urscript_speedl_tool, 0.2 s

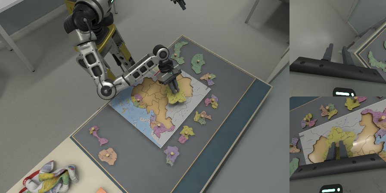R 144 840 522, 38 82 -43, -75 0 -66, 12. L 235 793 1107, 57 82 -3, -6 0 -100, 30. Base. Camera 917, -1 86 50, 100 1 0

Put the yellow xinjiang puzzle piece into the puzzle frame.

speedl(in_tool([-0.031, -0.214, -0.015, -0.36, 0.00, 0.48]), a=5) # right
rq_move(255) # right
speedl(in_tool([0.000, 0.000, 0.000, 0.00, 0.00, 0.00]), a=5) # left
rq_move(186) # left
set_base([0.000, 0.000, 0.00])
